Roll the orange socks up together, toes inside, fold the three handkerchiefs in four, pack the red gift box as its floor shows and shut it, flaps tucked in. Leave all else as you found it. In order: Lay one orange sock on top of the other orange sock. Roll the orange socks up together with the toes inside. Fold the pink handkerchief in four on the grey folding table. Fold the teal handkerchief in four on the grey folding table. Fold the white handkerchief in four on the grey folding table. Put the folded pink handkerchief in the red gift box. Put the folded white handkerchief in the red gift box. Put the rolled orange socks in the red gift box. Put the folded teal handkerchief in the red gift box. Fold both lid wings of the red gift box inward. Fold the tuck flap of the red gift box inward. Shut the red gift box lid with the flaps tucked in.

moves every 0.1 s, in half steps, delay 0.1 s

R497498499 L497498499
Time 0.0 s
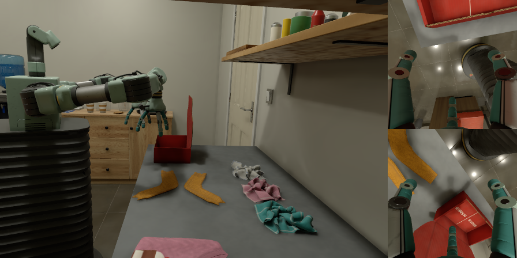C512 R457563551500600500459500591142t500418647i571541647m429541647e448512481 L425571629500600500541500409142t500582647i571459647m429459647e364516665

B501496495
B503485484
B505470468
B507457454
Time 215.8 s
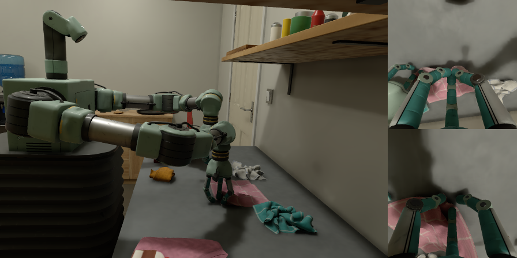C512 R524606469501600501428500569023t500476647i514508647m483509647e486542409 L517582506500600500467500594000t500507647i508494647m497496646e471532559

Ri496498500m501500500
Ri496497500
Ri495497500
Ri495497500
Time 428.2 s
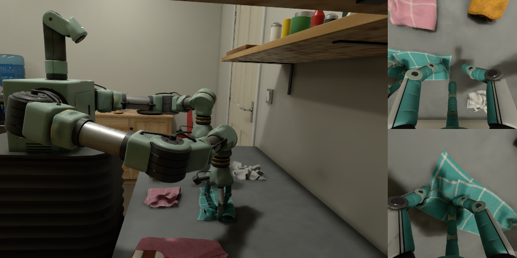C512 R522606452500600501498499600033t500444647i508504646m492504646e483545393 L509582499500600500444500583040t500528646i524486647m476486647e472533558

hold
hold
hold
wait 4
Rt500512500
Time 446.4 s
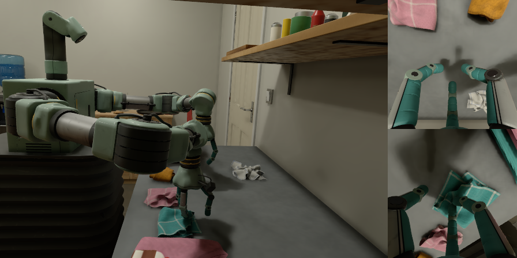C512 R497600432500600500402500483036t500440647i508505646m492505647e473530366 L509582499500600500444500583040t500528646i524486647m476486647e472533558

R508464503500502500500
R506462504
R506462504500506500500
R504462505500506500500
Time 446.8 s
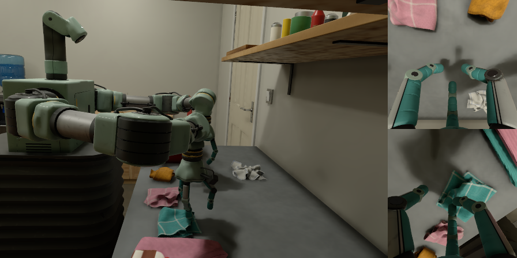C512 R499594432500600500401500483036t500440647i508505646m492505647e474527366 L509582499500600500444500583040t500528646i524486647m476486647e472533558

R504462505500508500500
R503464505500508500500
R502464504500510500500
R502466504500510500500
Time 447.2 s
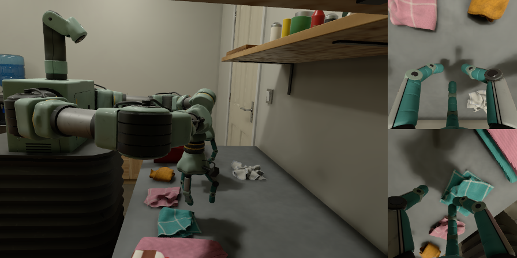C512 R500589432500600500401500487036t500440647i508505646m492505647e474524367 L509582499500600500444500583040t500528646i524486647m476486647e472533558

R500472504
R499478503500506500500
hold
hold
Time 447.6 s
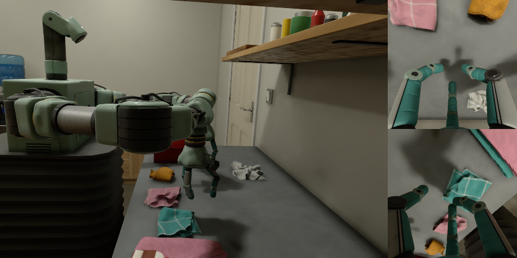C512 R500585433500600500400500491036t500440647i508505646m492505647e474522368 L509582499500600500444500583040t500528646i524486647m476486647e472533558

R498494501
hold
hold
hold
R498498501500506500500t500507500i513508501m487507501 L504498503499500498500t500504501i504498500m496498500
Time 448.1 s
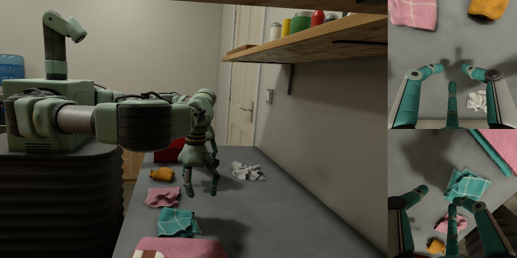C512 R500584433500600500400500492036t500440647i508505646m492505647e474521367 L509582499500600500444500583040t500528646i524486647m476486647e472533558

R500498500499514498500t500515500i517510500m483510500 L509498505500498496500t500510501i509495500m492495500
R502496499501522497500t500514500 L518498505499498494500t500509500
R501496497501530497500t500512500 L525498506498496492500
R503496496503538496500t500512500 L532498507498496492500
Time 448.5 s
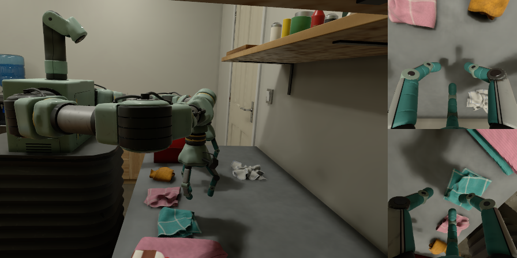C512 R501584433501600500400501498049t500452647i522513647m478512647e474522367 L511582500502600500444501583055t500536647i531482647m470483647e472533558

R502496495503544496500t500512500 L537500509499496489500
R505496496503546496500t500512500 L540500510499496489500
R505494496505548496500t500503499i495497498m505497498 L541500512499496487500
R505494496505548497500t500503500i501500500m500500499 L541500512499496487500
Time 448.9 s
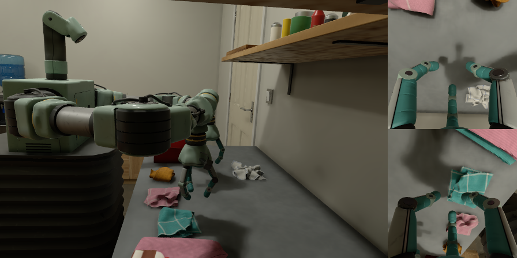C512 R501584432503600501402502519045t500467647i525515646m475515647e474523366 L517582501507600499442504581060t500538647i533481647m468481647e472534558

R505494496505548497500t500502500i501500500m499500500 L541502512499496487500
R505494496505548497500t500503500 L539502513499496487500
R505494496505548497500i501501501m499501501 L539504513499496489500
R505494496505546497500 L539504513498496490500
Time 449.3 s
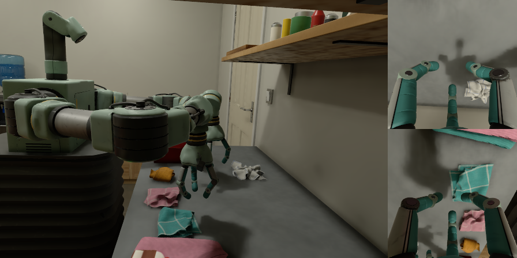C512 R503583432505600503410503544041t500470647i524514646m475514646e473525365 L523582503513599499441509580060t500538647i533481647m468481647e472535557

R505494497505546497500 L537504513498496490500
R504494498505548497500 L537504513497496488500
R504494498505548497500 L535504514499496487500
R504494498505548497500 L535506514499496489500
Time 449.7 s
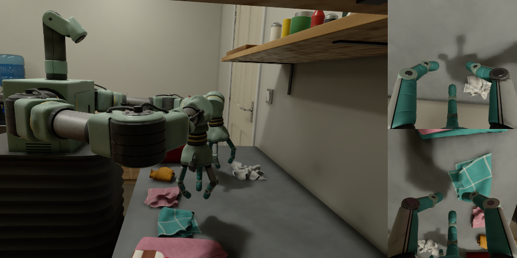C512 R504583431507600505424502565042t500471647i525515647m475515647e472527364 L530583504518598498440513579060t500538647i533481647m468481647e472536557

R505494497508548498500 L535506512499496489500
R504492498508548498500 L535506512498496490500
R504494498508548498500 L535506512498496490500
R504494498508546498500 L533506513498496490500
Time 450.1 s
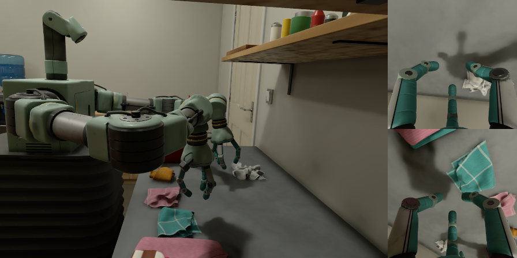C512 R505582431509599507443500582042t500471647i525515647m475515647e471529362 L536585506523597498439517577060t500538647i533481647m468481647e472537556

R504494498508546498500 L533506513498496490500
R504492498508546498500 L531508514498496490500
R504492498509548500500 L531510514498496490500
R504492500509548500500e500506500 L531512514498498490500
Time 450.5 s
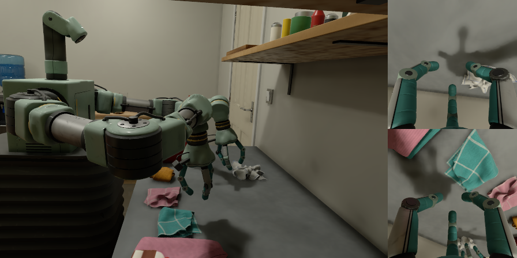C512 R506581430512599508462497593042t500471647i525515647m475515647e470531362 L541586508528596497438520576060t500538647i533481647m468481647e472539556

R504492500509548500500 L531512514498498490500
R504492500509546500500 L529514515498498490500
R504492498511546499500 L529514515498496492500
R504492498511546499500 L529518515498496492500
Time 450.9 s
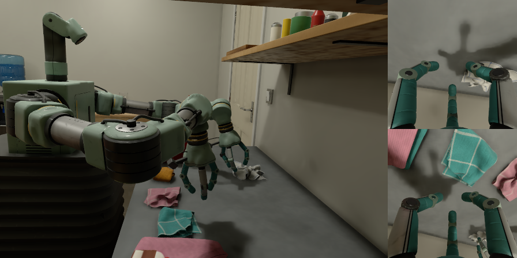C512 R507581430514599510490492599042t500471647i525515647m475515647e470532361 L547588510533594496438525575060t500538647i533481647m468481647e472542555

R504492498511546499500 L527520516498496492500
R504492500512546501500 L528520518498496490500
R504492500512548501500 L528520518498496490500
R504492500512548501500 L526522519498498492500
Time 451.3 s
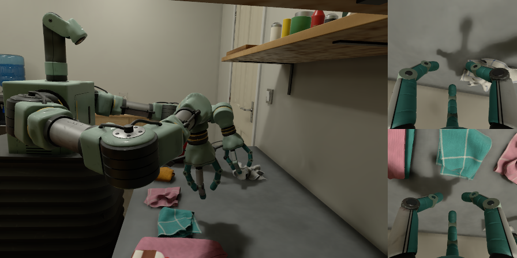C512 R508580430517598512515486598042t500471647i525515647m475515647e469534360 L552591512537593496438528573060t500538647i533481647m468481647e472545554

R504492500512546501500 L526522517498498492500
R503492501512544501500 L523522516498498492500
R503492501512540501500 L520520515
R503494501509532500500 L517516512499498494500
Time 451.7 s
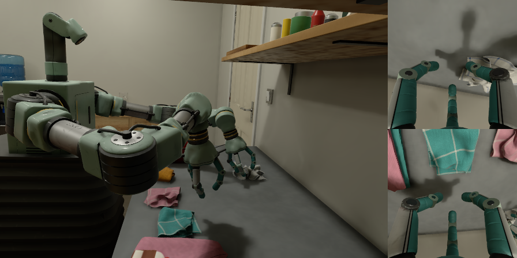C512 R509579430519597513539480590042t500471647i525515647m475515647e469536360 L557595515541591495438531572060t500538647i533481647m468481647e471548553

R500494500507526501500 L513512509
hold
R498496501 L502502504
hold
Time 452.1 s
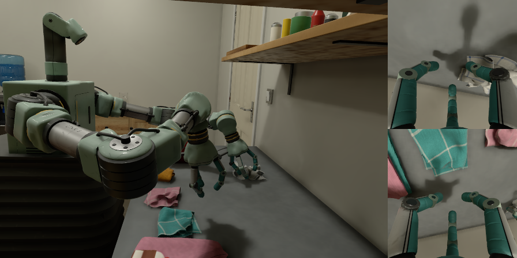C512 R510578430521597515552477582042t500471647i525515647m475515647e468538359 L559598517543590496438533571060t500538647i533481647m468481647e471550553

hold
hold
L500504504
L503508505499498498500
L505512506
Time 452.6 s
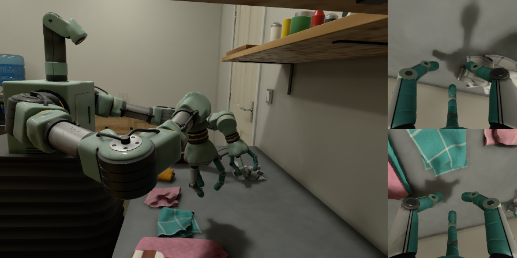C512 R510578430521597515553476581042t500471647i525515647m475515647e468538359 L560598517543590496438533571060t500538647i533481647m468481647e471550552

L505514506
hold
hold
hold
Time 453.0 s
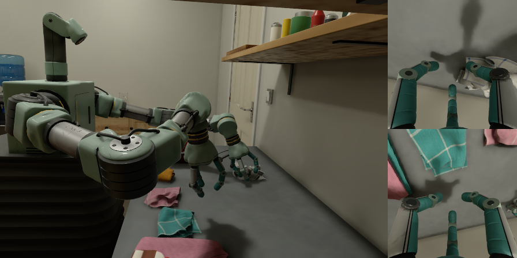C512 R510578430521597515553476581042t500471647i525515647m475515647e468538360 L561601518544590496438534571060t500538647i533481647m468481647e471551552

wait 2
L498500501
L498502501
L498504501
L498504501
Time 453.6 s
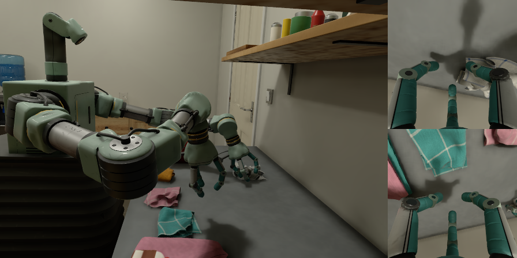C512 R510578430521597515553476581042t500471647i525515647m475515647e468538360 L561601518544590496438534571060t500538647i533481647m468481647e471551551

L498504501
L498504501
L498504501500502500500
L498504501
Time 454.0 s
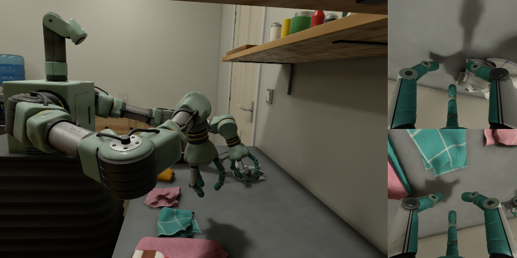C512 R510578430521597515553476581042t500471647i525515647m475515647e468538360 L561602518544590496438534571060t500538647i533481647m468481647e471552551

L498504501
L496504500
L496506500
L497508499
L498498501
L497496499
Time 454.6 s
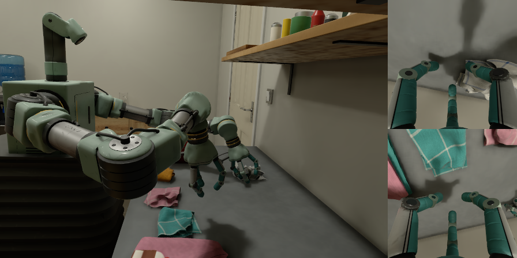C512 R510578430521597515553476581042t500471647i525515647m475515647e468538360 L561603518544590496439534571059t500537646i533481647m468481647e471552551

hold
hold
hold
hold
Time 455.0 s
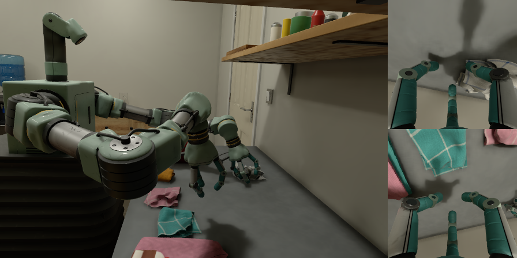C512 R510578430521597515553476581042t500471647i525515647m475515647e468538360 L561603518544590496438533571060t500538646i533481647m468481647e471552551

L494498496t500501501
L491500491
L488500484
L484500476
L481500469t500501500
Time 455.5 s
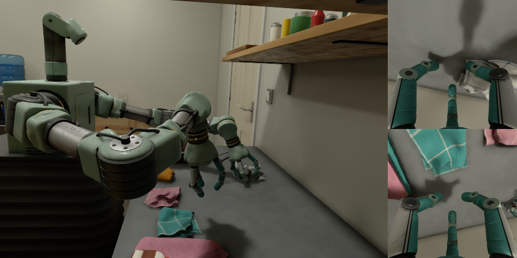C512 R510578430521597515553476581042t500471647i525515647m475515647e468538360 L561603517544590496439534571060t500538647i533481647m468481647e471552551

L479500466
L479500464
L476500463
L475500461
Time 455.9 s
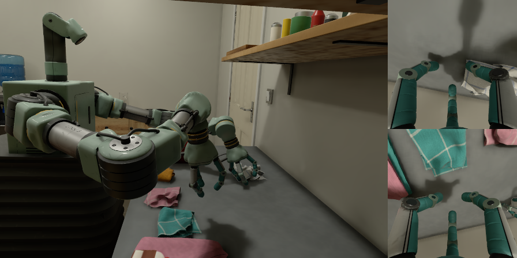C512 R510578430521597515553476581042t500471647i525515647m475515647e468538360 L558603512544590496439534571060t500538647i533481647m468481647e471553551

L475500461
L477500460
L477500460
L477500460
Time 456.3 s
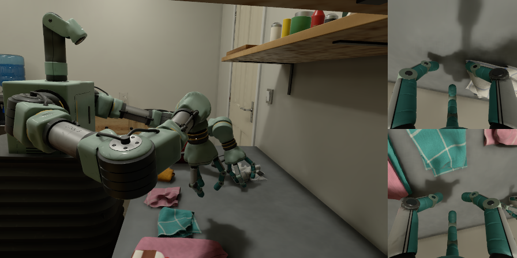C512 R510578430521597515553476581042t500471647i525515647m475515647e468538360 L555603507544590496439534571059t500538647i533481647m468481647e471554550

L478500462
L478500462
L478500462t500502500
L477500460
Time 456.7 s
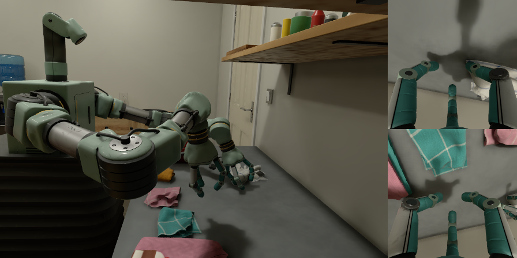C512 R510578430521597515553476581042t500471647i525515647m475515647e468538360 L552603501544590496439534571059t500538647i533481647m468481647e471554548

L477500460
L479500459
L479500461
L479500461
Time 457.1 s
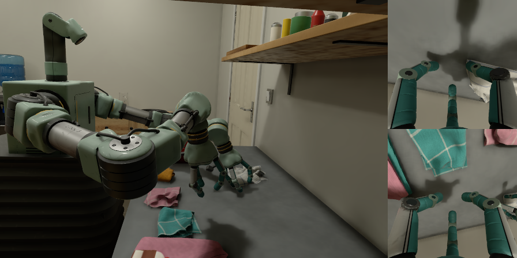C512 R510578430521597515553476581042t500471647i525515647m475515647e468538360 L549603495544590496439534571060t500538646i533481647m468481647e472555546

L479500461t500501500
L479500459
L479500459
L479500459
